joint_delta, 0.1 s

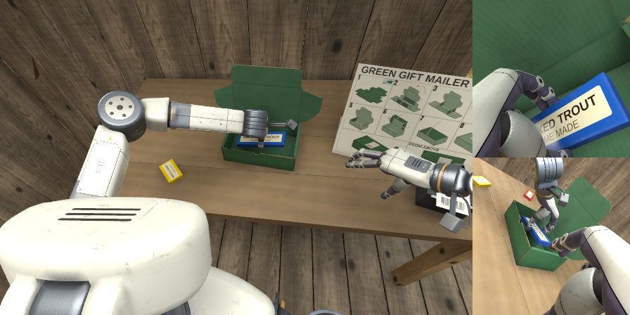R joints 81 94 -72 112 140 -54 -55, 447 -322 982, 21 36 -91, 44 79 42, 96, tips 15 -10 124, 24 103 125, 6 103 125, -10 40 66, -22 40 59. L joints 106 9 -113 87 65 -70 95, 633 -15 868, 6 2 -100, -98 -17 -7, 53, tips 14 -11 124, 24 -78 126, 7 -81 125, -10 -43 56, -22 -42 51. Torso joints 564. Base. Camera 62 -140 1533, 56 23 -80, 25 -96 -10

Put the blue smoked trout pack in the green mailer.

R500501499500502501497500t500500500i500499500m500500500r500500500l500500500 L466495495469513521480485t500486499i500506499m499507499r500500500l500500500 B500500500
